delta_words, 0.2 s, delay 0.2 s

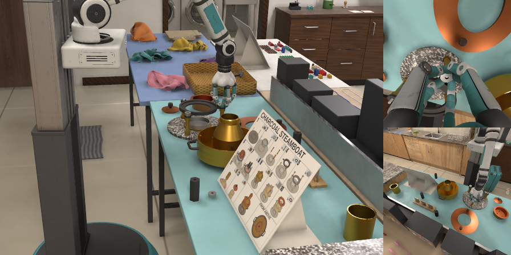R 150 731 1983, 0 100 0, -30 0 -95, 19, tips 0 -18 145, 10 -13 144, 15 8 144, -1 18 144, -18 4 145. Base. Camera 847, 1 39 92, 100 -2 0

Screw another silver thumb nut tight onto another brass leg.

R left 1 up 2 near 1 cw 19 close 15t501522485i483530481m465489476r500462476l537486476 B500500500
